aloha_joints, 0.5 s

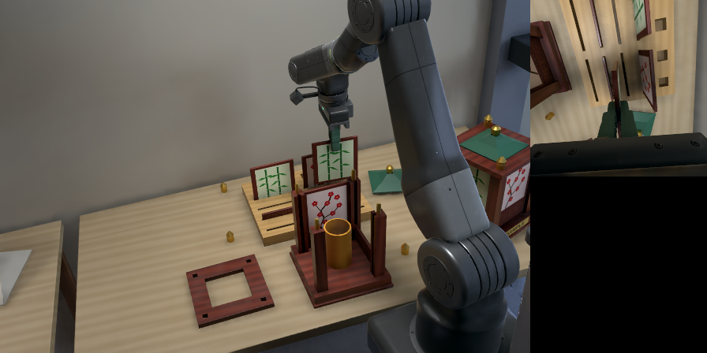R joints -7 39 78 0 63 -75, 596 -1 186, 1 0 -100, 99 -15 1, 5. Torso joints 450. Camera -479 452 899, 80 -20 -56, -31 -95 -10
[-0.120, 0.675, 1.365, -0.003, 1.095, -1.303, 0.04, 0.450]

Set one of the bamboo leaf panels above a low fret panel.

[-0.126, 0.370, 1.562, -0.002, 1.209, -0.592, 0.00, 0.450]
